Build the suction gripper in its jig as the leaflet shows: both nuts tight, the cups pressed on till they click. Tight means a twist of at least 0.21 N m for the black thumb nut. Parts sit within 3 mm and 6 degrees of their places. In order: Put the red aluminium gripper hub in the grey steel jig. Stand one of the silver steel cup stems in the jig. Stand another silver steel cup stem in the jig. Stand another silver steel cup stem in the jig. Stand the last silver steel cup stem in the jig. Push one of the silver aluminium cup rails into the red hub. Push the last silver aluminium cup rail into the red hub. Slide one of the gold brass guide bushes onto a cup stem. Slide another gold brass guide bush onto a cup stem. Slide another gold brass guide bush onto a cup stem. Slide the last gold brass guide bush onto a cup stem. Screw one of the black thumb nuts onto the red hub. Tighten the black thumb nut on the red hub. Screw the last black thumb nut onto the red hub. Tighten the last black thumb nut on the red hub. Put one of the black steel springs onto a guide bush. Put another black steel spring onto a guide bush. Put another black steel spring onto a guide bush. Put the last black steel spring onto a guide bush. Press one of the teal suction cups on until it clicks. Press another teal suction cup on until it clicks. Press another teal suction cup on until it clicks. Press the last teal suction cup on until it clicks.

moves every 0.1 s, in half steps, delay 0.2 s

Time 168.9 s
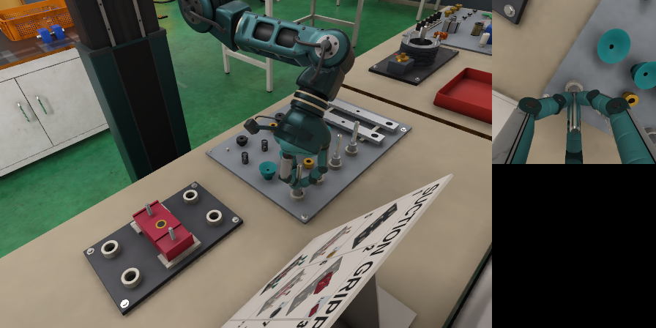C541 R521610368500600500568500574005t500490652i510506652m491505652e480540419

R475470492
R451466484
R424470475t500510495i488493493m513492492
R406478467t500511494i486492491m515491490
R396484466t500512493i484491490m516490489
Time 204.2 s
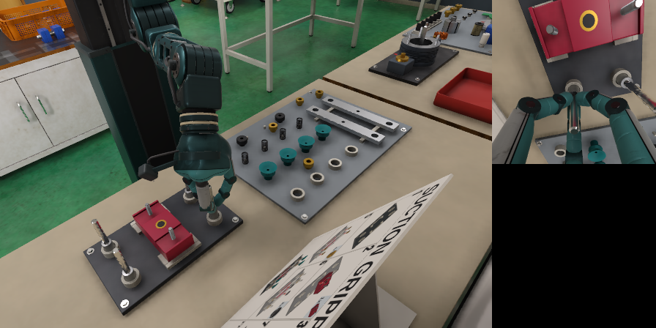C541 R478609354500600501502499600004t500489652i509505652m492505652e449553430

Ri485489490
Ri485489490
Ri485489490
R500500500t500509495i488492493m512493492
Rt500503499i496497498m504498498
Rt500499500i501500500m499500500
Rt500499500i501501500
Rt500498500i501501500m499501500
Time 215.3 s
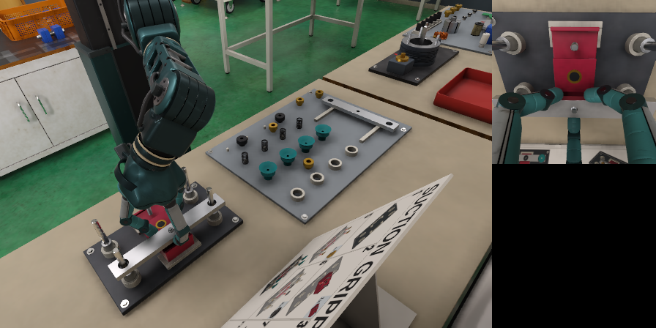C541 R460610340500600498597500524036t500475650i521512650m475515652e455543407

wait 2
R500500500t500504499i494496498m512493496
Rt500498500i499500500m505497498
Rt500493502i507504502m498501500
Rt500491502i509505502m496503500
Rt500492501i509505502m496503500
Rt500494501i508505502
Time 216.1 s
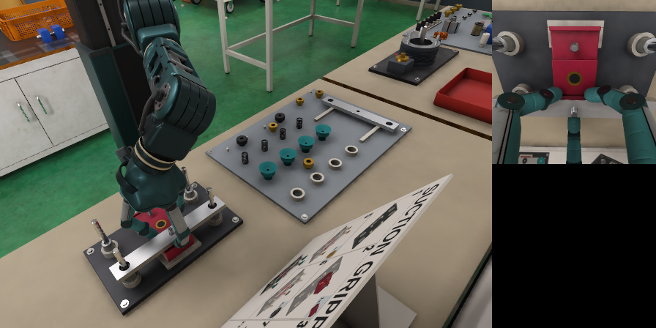C541 R460610340500600498597501524042t500470651i524514651m473516652e455543406

Rt500498500i507504502m499501500
Rt500501500i507504502
hold
R501504504
hold
Ri505503502
hold
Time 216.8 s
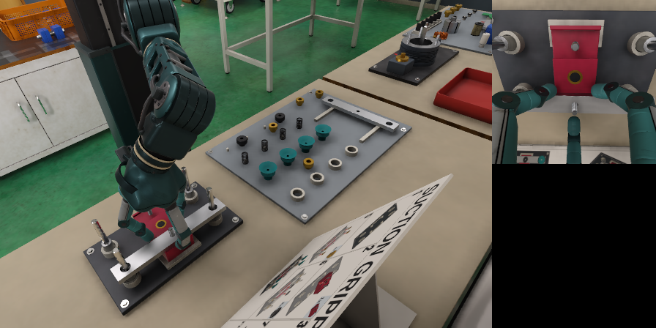C541 R460610340500600498597500524053t500465652i530517652m470518652e455543406

R499498502t500499500i506504502m499500500
R499490502
R503470503499498502500i501501500
R506446506499494502500i497498499
R518434516500488500500i496498499
R536436533501476498500i497498499
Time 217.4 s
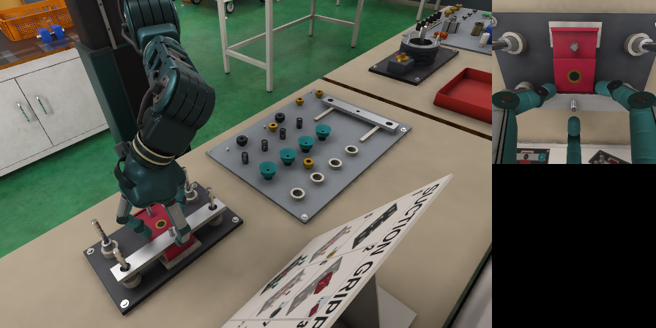C541 R461605340499600498597501525058t500464652i535520654m469518652e455544408

R548450545500468500500
R553468549502464501500
R555486550502462501500
R555498550500464500500
R555504550501464498500
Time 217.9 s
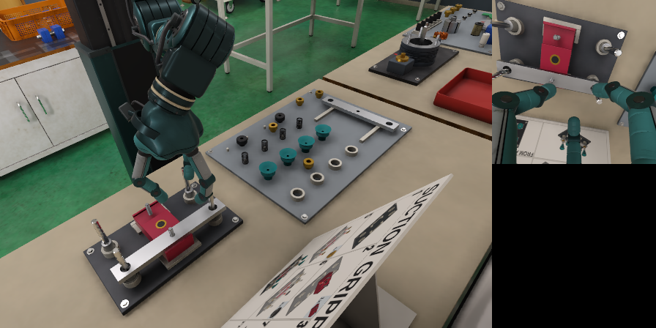C541 R472591350500600498587501549056t500464652i532518652m469518652e457549418

R555506550503464499500
R553508549502464501500
R553508549500464500500
R555508550501464498500
R553508549501464498500
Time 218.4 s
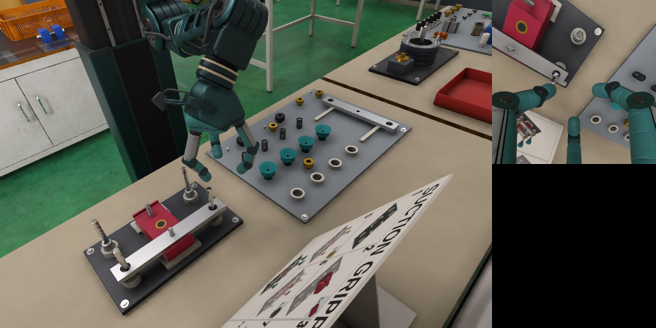C541 R487593364500600498565501576056t500464652i532518652m469518652e457552428

R553508549500462500500
R553508549502464501500
R555508550503464499500
R553508549501464498500
R553508549500464500500
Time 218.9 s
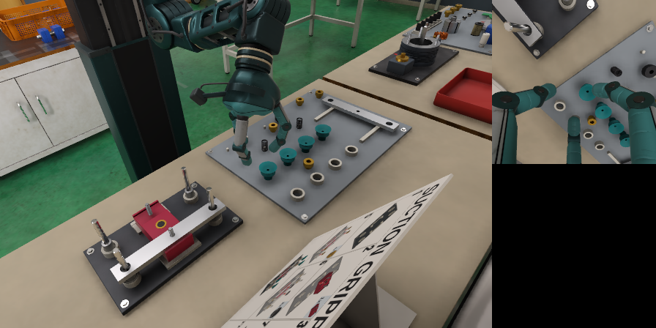C541 R502595378501600499534501594056t500464652i532518652m469518652e457553435

R553508549500464500500
R555508550503464499500
R553508549503464499500
R554506547501464498500
R556508548500464500500
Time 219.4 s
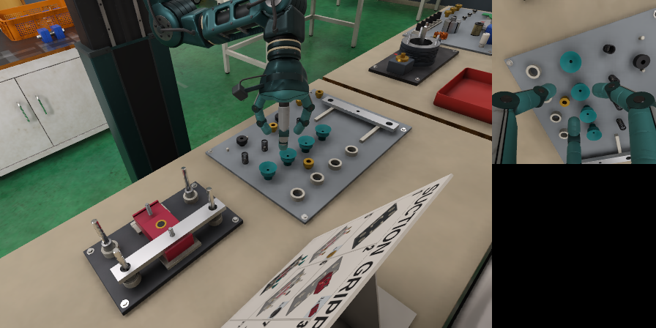C541 R517597392501600500500500600056t500464652i532518652m469518652e459553439

R555508550500464500500
R553508549501464498500
R553506549501462498500
R553506549502464501500
R555508550502464501500
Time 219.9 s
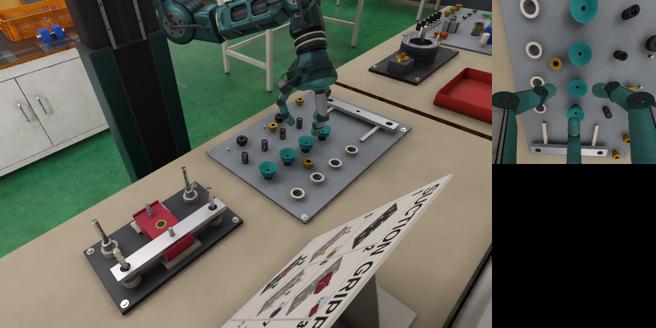C541 R532599406501600500465501594056t500464652i532518652m469518652e464552441

R555508550501464498500
R553508549501464498500
R553506549500464500500
R553506549500464500500
R553508549501464498500
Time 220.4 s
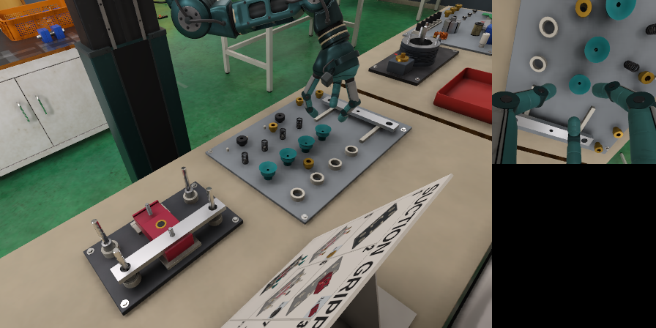C541 R548602420500600500435500576056t500464652i532518652m469518652e472549443

R553510549501464498500
R553512549501464498500
R552514547500464500500
R549516543500468500500
R541518537501474498500
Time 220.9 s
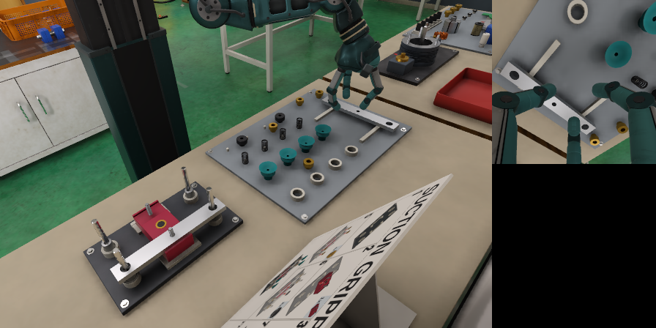C541 R562604433500600500413500549056t500464652i532518652m469518652e483544446

R530522529503478499500
R521522520503484499500
R511518510501492498500
R505512504
hold
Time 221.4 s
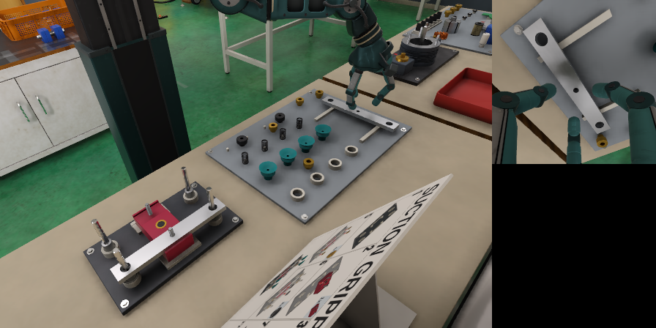C541 R571610442500600500404500529056t500464652i532518652m469518652e490539447

R500500500500500500500
hold
hold
R498508499
R496518499
R498524499
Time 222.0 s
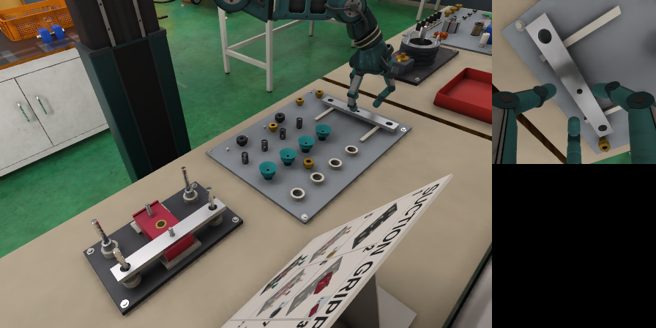C541 R572612442500600500404500529056t500464652i532518652m469518652e491539447

R498524499
R498518499
R501510498
hold
R500502500
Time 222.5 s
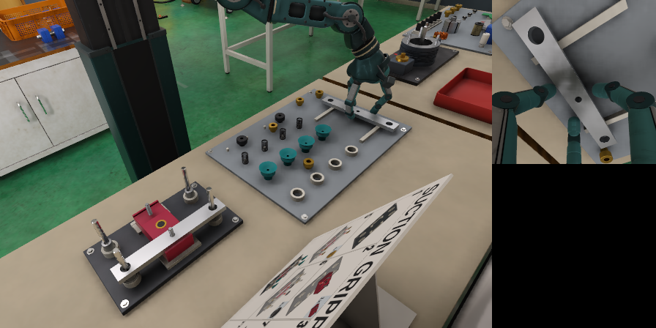C541 R571617442500600500404500529056t500464652i532518652m469518652e492538447

hold
hold
Rt500503500i498499500m502499500
Rt500508500i493496500m507496500
Rt500512500i490494500m510494500
Rt500510500i490494500m509495500
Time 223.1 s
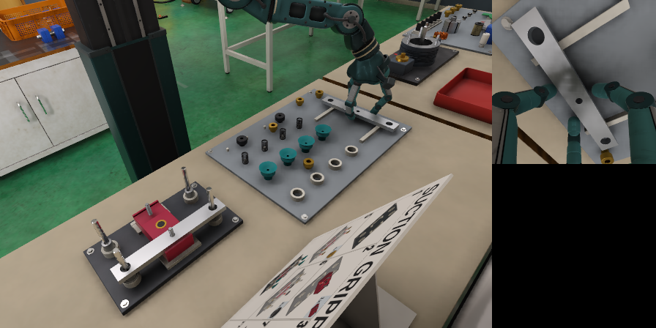C541 R572617442500600500404500529050t500468652i529517652m471517652e492537447

Rt500503499i496498499m504498499
Rt500505497i491495495m507496496
Rt500509496i486492493m512493494
Rt500509496
R500496500t500506498i489493496m507496497
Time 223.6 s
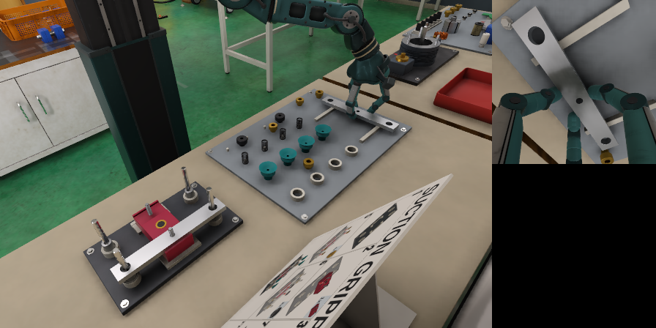C541 R571617442500600500404500529036t500475652i526515652m479512651e492537447

R500488500t500503499i491495497m504498498
R497476497500502500500i490494496
R485458487500506500500
R468446477500512500500
R444448460500520500500t500504498i489493495m506497497
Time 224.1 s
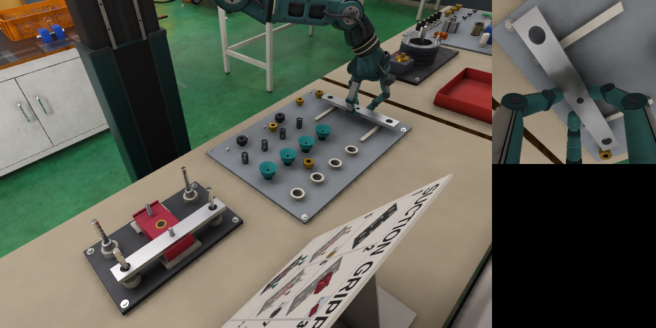C541 R570612441500600500405500531036t500476651i526515653m479512651e489540447

R427456447500526500500t500505498i487493495m507496497
R417466439499530502500t500506497i486492494m508495496
R416474436499532502500
R416482436499532502500
R414486436499532502500
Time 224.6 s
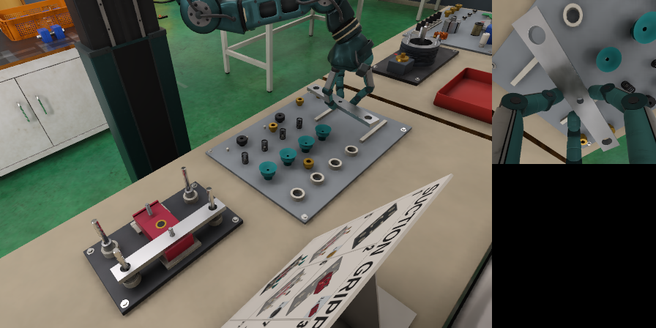C541 R551601426501600500415501553034t500477650i526515652m480511650e470550444

R412488435499532502500
R412488435499532502500
R412488435499532502500
R414490436499532502500
R414490436499532502500
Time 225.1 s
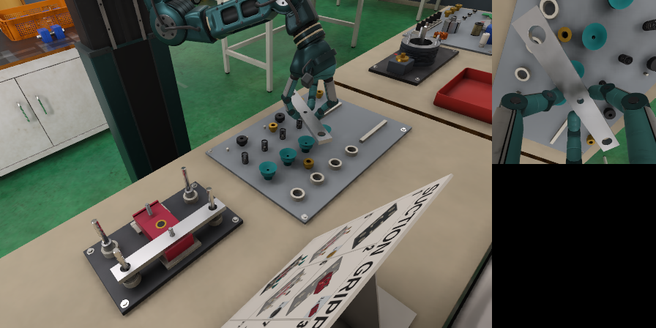C541 R527598409501600500435500576034t500477650i526515652m480511650e454554443

R416488436499532502500
R413488438499532502500
R414488436499532502500
R414488436499532502500
R414488436497532501500
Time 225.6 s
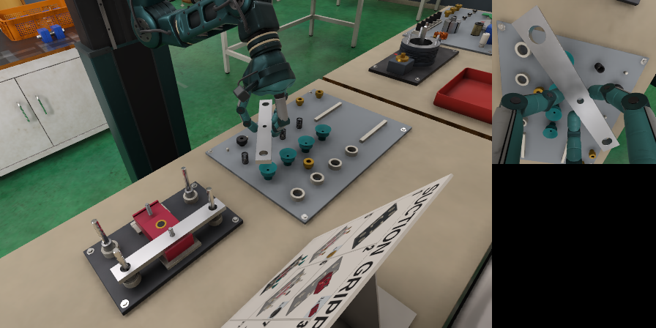C541 R503594391500600501462499592034t500477650i526515652m480511650e445555444

R414488436497532501500
R414488436499532502500
R414488436499532502500
R414488434499532502500
R412490433499532502500
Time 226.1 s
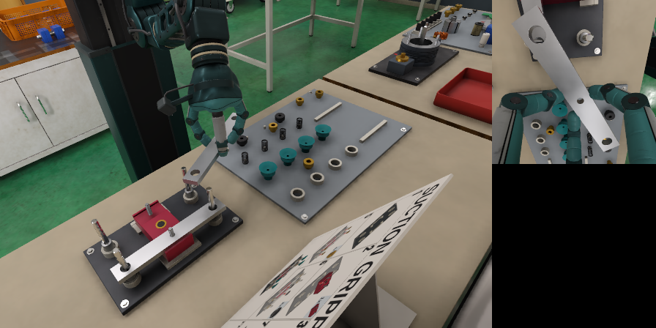C541 R479591374501600501492499600034t500477650i526515652m480511650e443555443

R414492434499532502500
R419498440499530502500
R428502445497526501500
R441506455497522501500
R456510467499516502500
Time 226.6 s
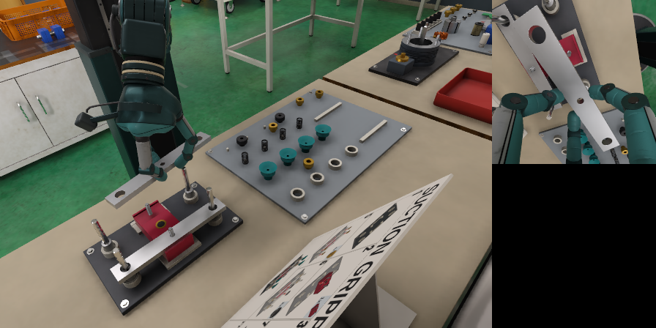C541 R456590357501600501521499598034t500477650i526515652m480511650e443554434

R475514479499510502500
R489514490
R497508497
hold
hold
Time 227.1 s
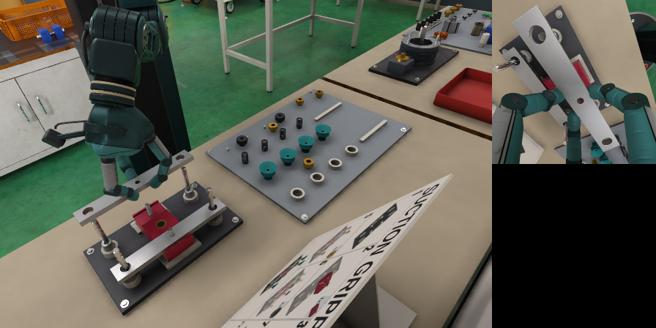C541 R449594352501600500529499596034t500477650i526515652m480511650e443554431

hold
R501506498503500505500
R503514497504500508500
R505518497503500505500
R503520499503500503500
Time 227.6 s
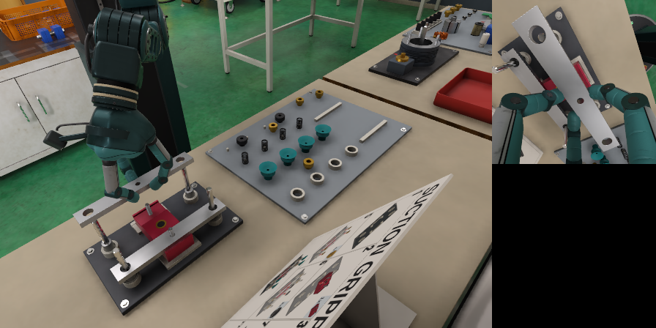C541 R449595351497600502529499596034t500477650i526515652m480511650e443554430

R502524501
R500528500
R499526502
R500522500
R500518500
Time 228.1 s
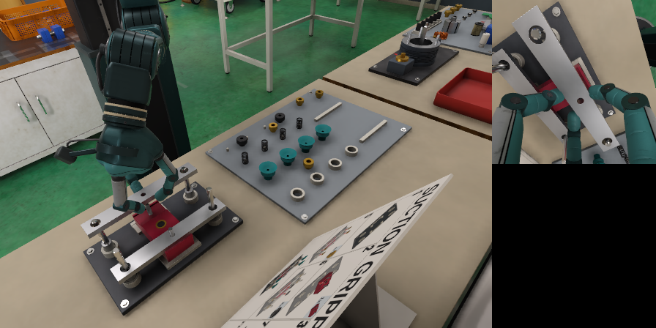C541 R450602351496600503529498596034t500477650i526515652m480511650e443554430

R500514500
R500514500
R500516500
R499516502
R500516500
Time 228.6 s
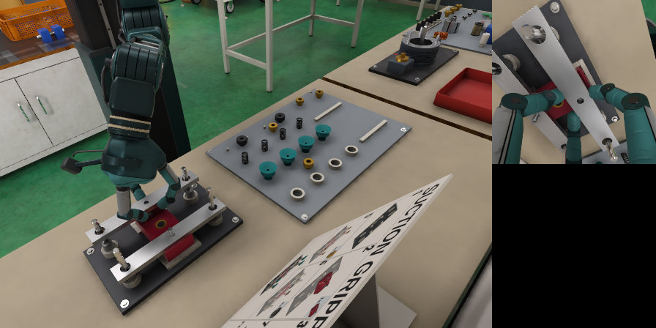C541 R450607351496600503529498596034t500477650i526515652m480511650e443554431

R500512500
R500506500
R500502500
hold
hold
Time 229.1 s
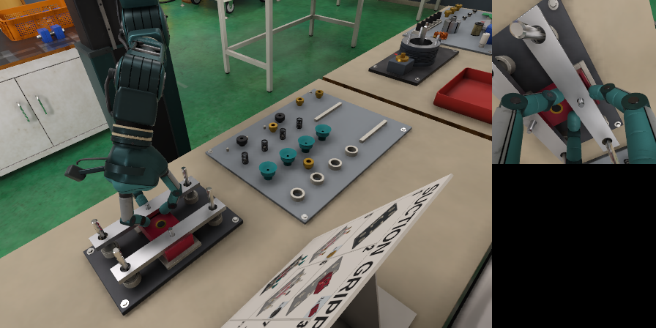C541 R450610351496600503529498596034t500477650i526515652m480511650e443554431

R500502500t500503499i487493495m506497498
Rt500497500i494496497m499500500
Rt500490502i501501499m492505502
Rt500488502i503502500m490506502
Rt500489503i504502501m489506503
Rt500491502i503502500m490506502
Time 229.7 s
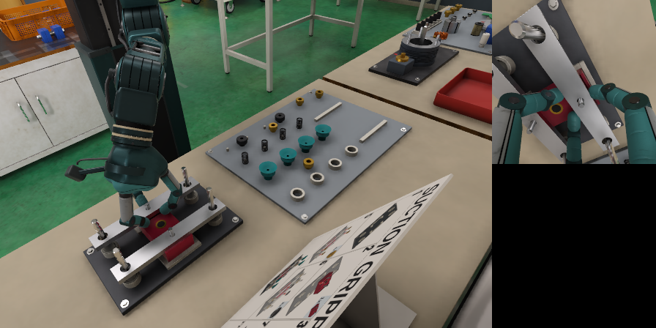C541 R450610351496600503529498596040t500473651i528516652m478513650e443554431

R501504503i501501500
Rt500499500m491505502
Rt500502499
Rt500503500m493504503
Rt500502500m493504503
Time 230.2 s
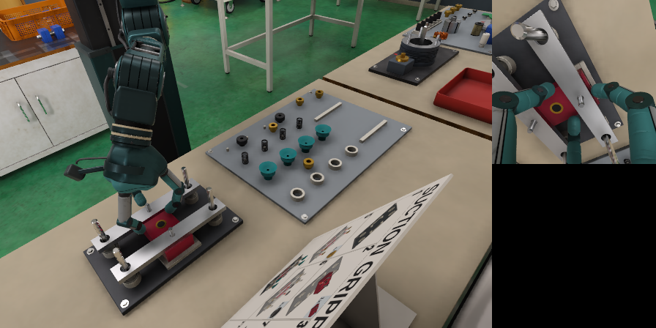C541 R450610351496600503529498596054t500464652i530518652m470517651e443554431

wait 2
R502502501
R502498501
R502498501
Rm502499499
Rm505497499
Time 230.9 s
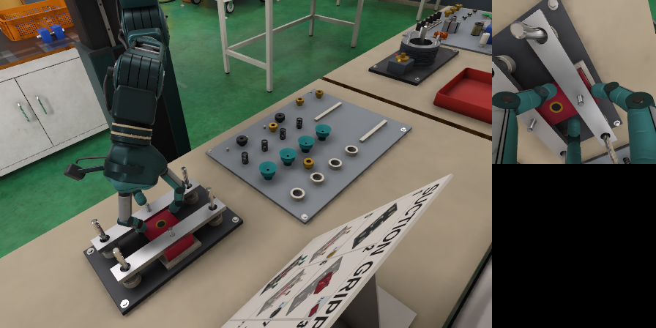C541 R450609351496600503529498596058t500465653i530518652m464521654e443554431

Rm505497499
R500498500t500503500i498499500
R500490500t500509500i493496500m507496499
R502478501t500511500i491495500m510494499
R509460505500502500500t500503499i495497499m506496498
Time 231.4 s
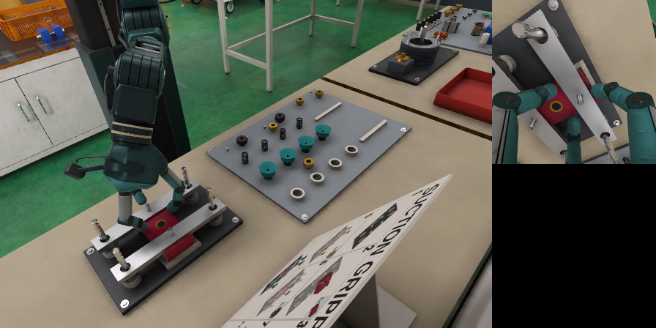C541 R450608351496600503529498596049t500469653i528516652m470517653e443554431

R520442509t500502500i499499500m501499500
R542438520500504500500t500502500i497499500m503498500
R565444532500508500500t500505499i495497499m504498499
R582460540501508498500t500502500i499499500m501500500
R591474545499508497500t500502500i498499500m501499500
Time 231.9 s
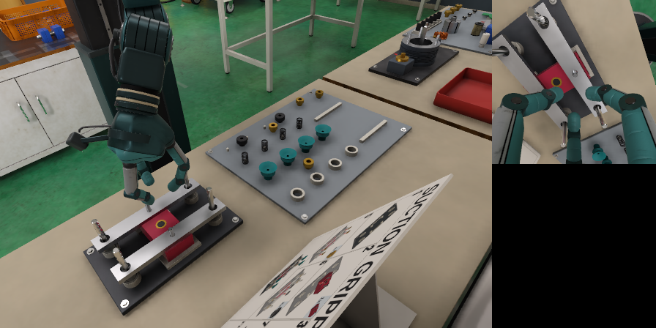C541 R459594356496600502532499595032t500476652i521512652m478512652e446554431

R593486545501510498500t500505498i494497498m506496498
R594496546501510498500t500501500i499500500m501500500
R593500545501510498500t500497501i502501501m499500501
R593504545501510498500
R593506545501508498500
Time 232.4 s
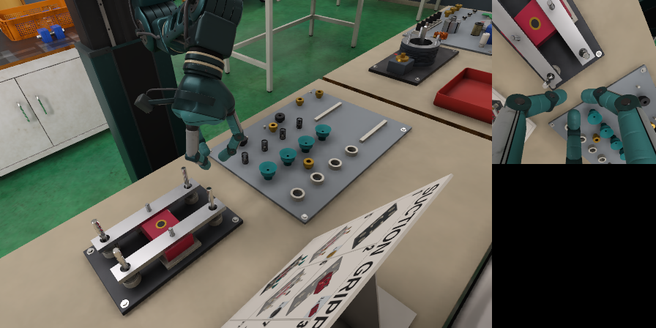C541 R484591368498600501541500591027t500478652i519511652m481511651e453553432

R594506546501508498500
R593508545501510498500
R593514545499510497500
R591524545499508497500
R585532543501508498500
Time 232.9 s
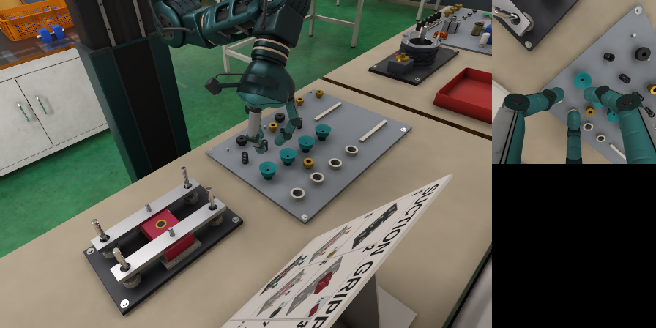C541 R510593381499600500549500587031t500476653i521512653m480512652e465550431

R572542536501508498500
R558550528501506498500
R538550519
R520544511
R507532504
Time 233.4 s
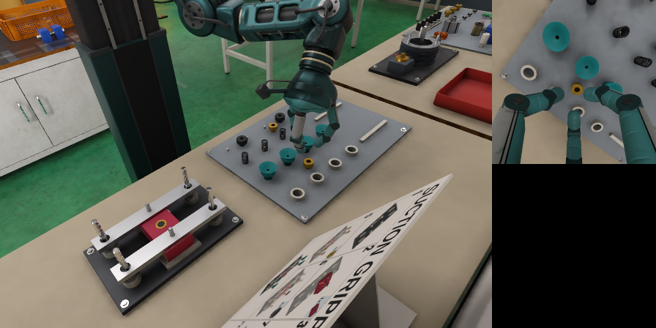C541 R528605390499600500554500584031t500476653i521512653m480512652e478545431

R502520501
R502510501
hold
R500500500
hold
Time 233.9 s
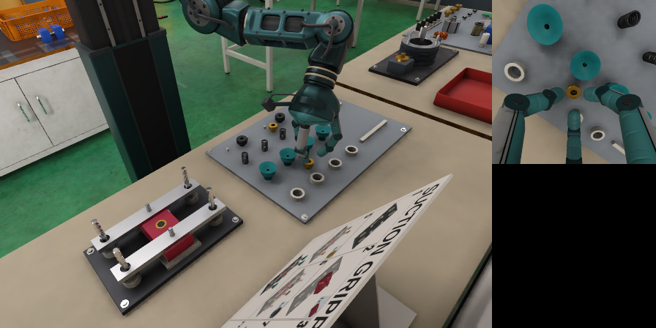C541 R530610391500600500554500584031t500476653i521512653m480512652e479544431

hold
R498508499
R498518499
R498526499
R501528498
R501522498
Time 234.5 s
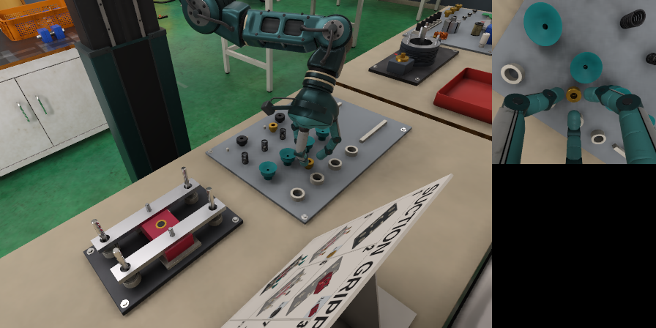C541 R529614390500600501554500584031t500476653i521512653m480512652e479544431

R500514500
hold
hold
hold
Rt500505500i496497500m504498500
hold
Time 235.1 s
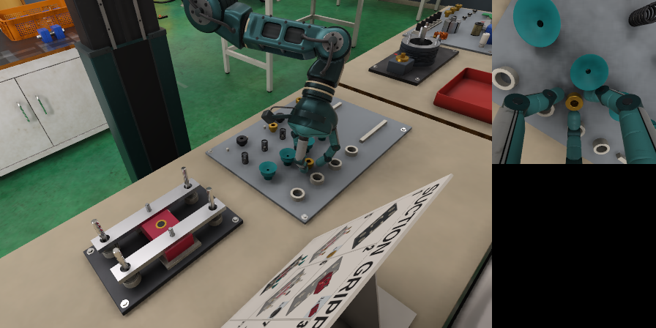C541 R529617390500600500554500584031t500476653i521512653m480512652e480544430

Rt500505500i495497500m504498500
Rt500504500i496498500m504498500
Rt500504498i495497498m504497498
R500500500500502500500t500507496i491495495m509495495
Rt500510495i486492492m513492492
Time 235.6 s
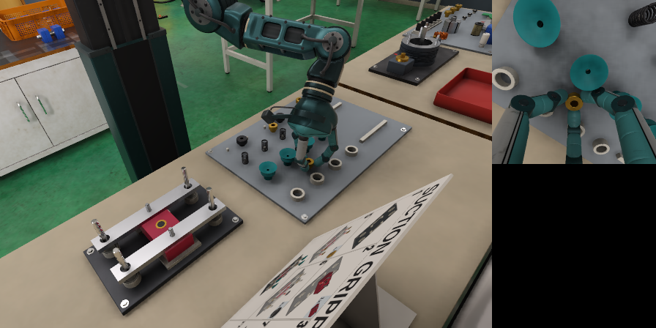C541 R529617390500600500554500584020t500482653i516509653m484509653e480544430

hold
R500494500m512493494
R500484500
R496468499
R494448494
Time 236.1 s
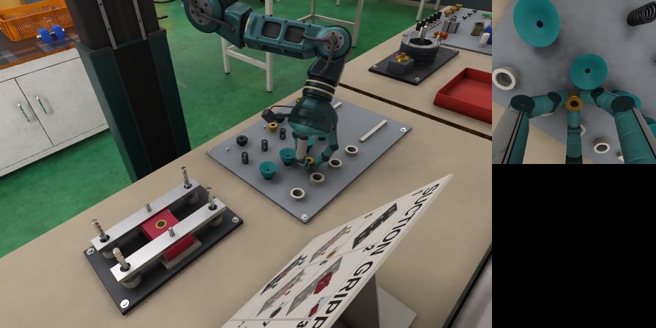C541 R529616390500600500554500584018t500483652i515509652m485509651e480544430

R480434483
R458428467500502500500
R440436453500504500500
R428452443499504502500
R421466438499504502500
